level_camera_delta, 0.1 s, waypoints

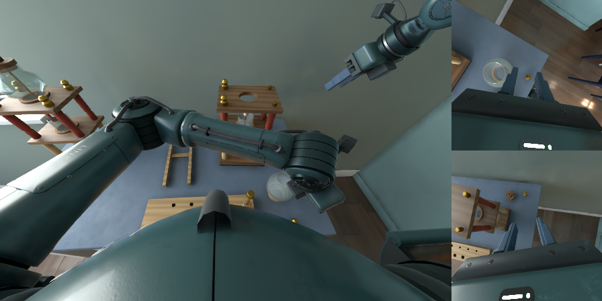R 322 210 429, -20 86 46, 92 0 40, 40. L 217 355 163, 46 87 16, 33 0 -94, 36. Base. Head -3 50. Camera 534, 0 77 64, 100 0 0

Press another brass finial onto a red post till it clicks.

R500500500500499500500 L501526488500505499500 B500501500 E501500
